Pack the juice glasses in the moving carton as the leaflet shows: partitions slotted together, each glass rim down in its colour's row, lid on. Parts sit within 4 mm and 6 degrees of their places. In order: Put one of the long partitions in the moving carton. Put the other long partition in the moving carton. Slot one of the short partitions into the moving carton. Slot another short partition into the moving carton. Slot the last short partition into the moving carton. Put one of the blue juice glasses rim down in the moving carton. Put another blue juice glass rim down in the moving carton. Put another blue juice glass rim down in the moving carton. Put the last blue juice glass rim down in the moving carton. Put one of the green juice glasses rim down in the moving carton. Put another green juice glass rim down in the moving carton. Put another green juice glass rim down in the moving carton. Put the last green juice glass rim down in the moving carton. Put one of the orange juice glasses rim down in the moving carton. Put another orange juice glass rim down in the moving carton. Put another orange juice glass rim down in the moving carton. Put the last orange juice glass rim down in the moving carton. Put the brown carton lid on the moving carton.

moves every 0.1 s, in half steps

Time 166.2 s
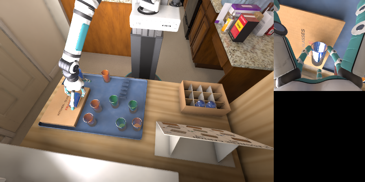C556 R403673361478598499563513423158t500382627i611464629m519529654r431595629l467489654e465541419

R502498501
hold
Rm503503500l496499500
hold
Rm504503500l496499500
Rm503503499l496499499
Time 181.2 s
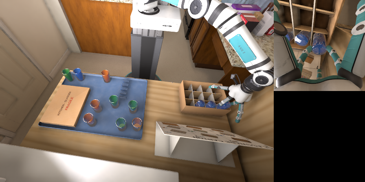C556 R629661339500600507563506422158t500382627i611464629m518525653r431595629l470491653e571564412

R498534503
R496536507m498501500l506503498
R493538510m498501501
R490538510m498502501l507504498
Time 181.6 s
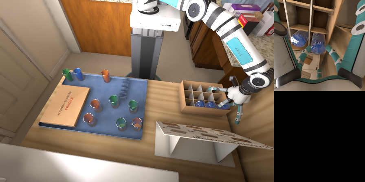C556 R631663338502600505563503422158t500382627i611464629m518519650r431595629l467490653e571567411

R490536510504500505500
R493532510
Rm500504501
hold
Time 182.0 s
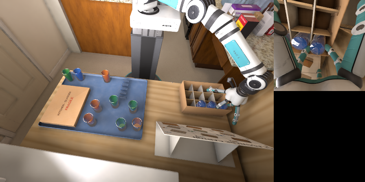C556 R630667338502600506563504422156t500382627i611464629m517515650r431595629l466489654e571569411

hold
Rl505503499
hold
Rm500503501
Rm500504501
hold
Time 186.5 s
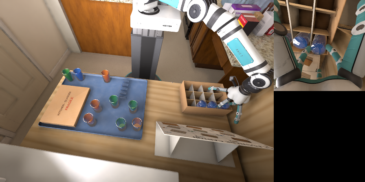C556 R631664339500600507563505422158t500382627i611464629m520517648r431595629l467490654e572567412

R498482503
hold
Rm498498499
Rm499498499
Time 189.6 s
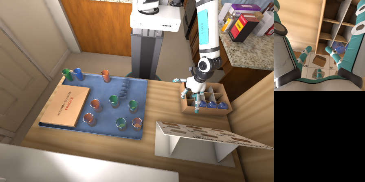C556 R575660351501600500564500424158t500382627i611464629m517523647r431595629l466490654e547523415

R476542508
R486540503
R486526503
R482512505
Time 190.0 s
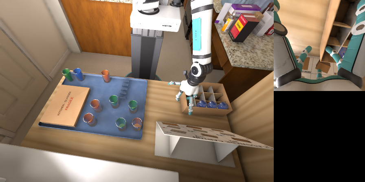C556 R571668352500600501564500424158t500382627i611464629m517523647r431595629l466490654e546527412

R479502505498500499500
R478498504m499499499
R475498505m496496498
R478496504m495493497
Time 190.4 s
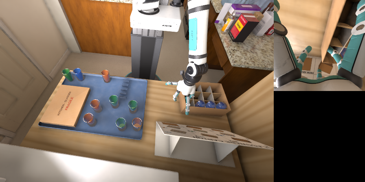C556 R567669352501600500565499424158t500382627i611464629m519526647r431595629l466490654e544526412

R485494504m493491496
R493480503m493491495
R497460501m494492496
R499448502m496496498
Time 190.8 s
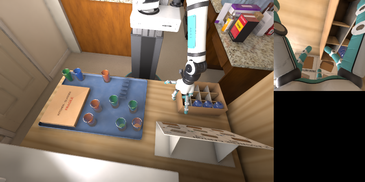C556 R565665352501600500564500424156t500382627i611464629m513518644r431595629l466490654e543523413

R498450503m501502501
R499464502m504506503
Rm505506503
R499496502
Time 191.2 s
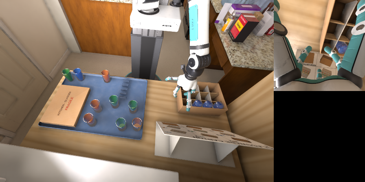C556 R565657353501600500564500424158t500382627i611464629m515521646r431595629l466490654e542518416

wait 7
R499498502
hold
hold
R471498511500508500500
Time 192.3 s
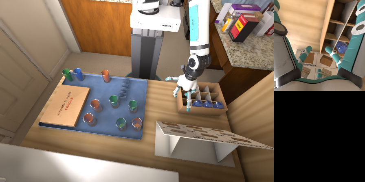C556 R565657353500600500564500423158t500382627i611464629m516523646r431595629l466490654e542518416

R438498521500518500500
R405498530500528500500
R386498536500536500500
R378498541500538500500
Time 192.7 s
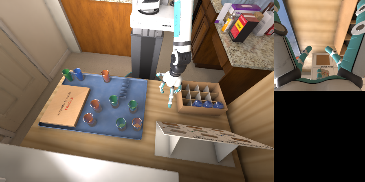C556 R544657359501600500545500411158t500382627i611464629m516523646r431595629l466490654e533513418

R377498542500538500500
R378498541500538500500
R377498540501538503500
R377498540501538503500
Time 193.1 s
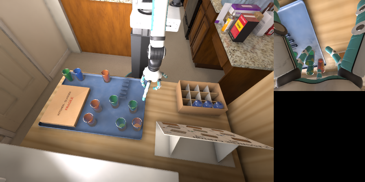C556 R517657368501600500518500402158t500382627i611464629m516523646r431595629l466490654e519509421

R378498541502538501500
R377498540500538500500
R377498540499538502500
R378500541501538503500
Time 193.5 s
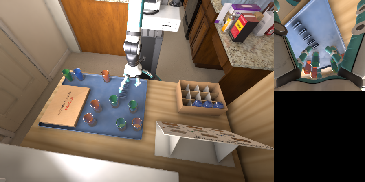C556 R494657375501600499492499400158t500382627i611464629m516523646r431595629l466490654e505506425

R378500541502536501500
R377500540502536501500
R377498540501538503500
R377498540501538503500
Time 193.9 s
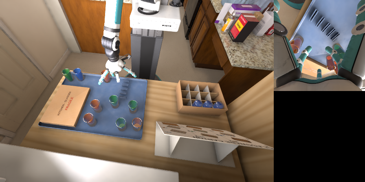C556 R467657383501600500465500406158t500382627i611464629m516523646r431595629l466490654e491507429

R377498540502538501500
R377498540502538501500
R378498538501538503500
R379500539501538503500
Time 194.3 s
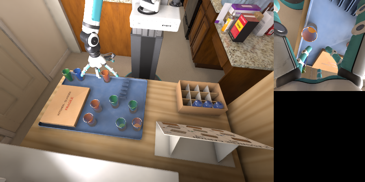C556 R437657393501600500437500422158t500382627i611464629m516523646r431595629l466490654e477510435

R379500539499538502500
R379498539499538502500
R381498540502536501500
R389498536502534501500
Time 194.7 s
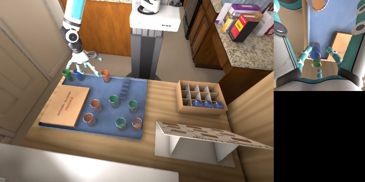C556 R411658401501600500418501443158t500382627i611464629m516523646r431595629l466490654e465516440

R403498533501530503500
R427498526501524503500
R453498516499516502500
R477498509
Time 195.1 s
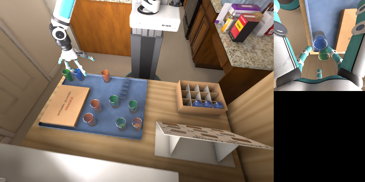C556 R397658405500600500410500456158t500382627i611464629m516523646r431595629l466490654e457522443

R495498504502502501500
hold
hold
hold
hold
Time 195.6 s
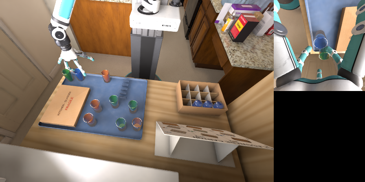C556 R396658405500600501410500457158t500382627i611464629m516523646r431595629l466490654e457522443

R504496501
hold
R504498501
R503498502
hold
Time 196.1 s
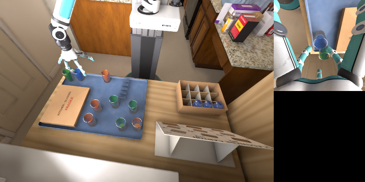C556 R397658405500600501410500457158t500382627i611464629m516523646r431595629l466490654e457522443

hold
Rm505507500l494497499
hold
Rm505507500l494497499
Rm506508500l494498499
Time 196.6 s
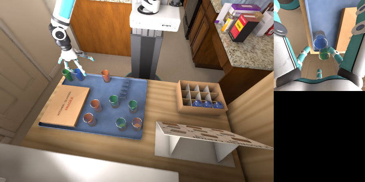C556 R397658405500600501410500457158t500382627i611464629m521529646r431595629l461488653e457522443

Rl494498498
Rm503504500l494498498
Rl495498498
Rl498499498
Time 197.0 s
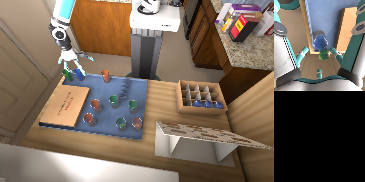C556 R397658405500600501410500457158t500382627i611464629m525535646r431595629l455485650e457522443

Rl501500498
Rl503501498
Rl504501498
Rl503501498
R502500501
R499520497497500501500
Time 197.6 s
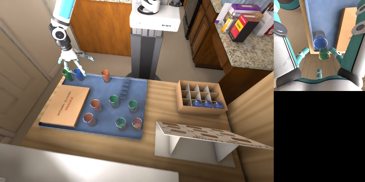C556 R397658405500600501410500457158t500382627i611464629m525535646r431595629l459487647e457522443

R498540496
R498544499
R500536500
R502520501
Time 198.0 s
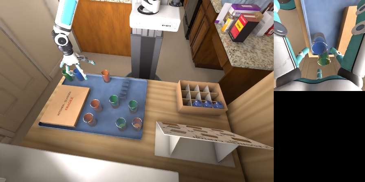C556 R396667404500600500410500457158t500382627i611464629m525535646r431595629l459487647e454528441

hold
R503498502
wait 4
Rm497497501l504501501
hold
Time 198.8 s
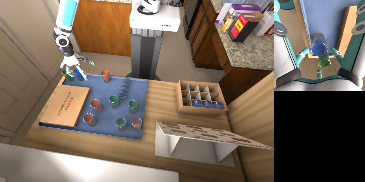C556 R396667404500600499410500457158t500382627i611464629m525534647r431595629l460487647e453528441

Rm498497501l504501501
Rm498496501l504502501
Rm498496501l504502501
Rm498496501l504502501
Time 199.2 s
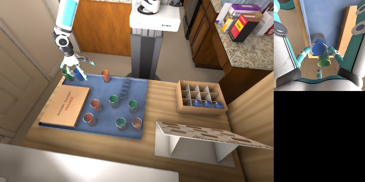C556 R396667404500600499410500457158t500382627i611464629m522530648r431595629l465489648e453528441

Rm497497501l504501501
Rm497497501l504501501
Rm497497501l504501501
hold
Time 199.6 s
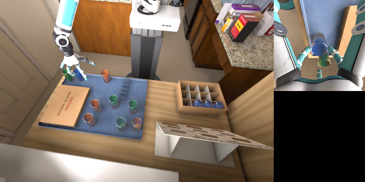C556 R396667404500600499410500457158t500382627i611464629m521528650r431595629l466488651e453528441

Rm497497501l504502501
Rl504503501
R502494501l503504501
R502470501m497497501
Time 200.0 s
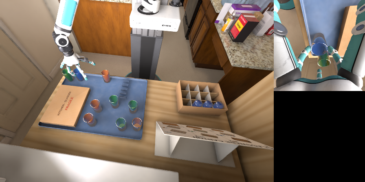C556 R396667404500600500410500457158t500382627i611464629m521528652r431595629l466489653e453528441

R502440501
R502412501
R500402500
R490406486494500501500
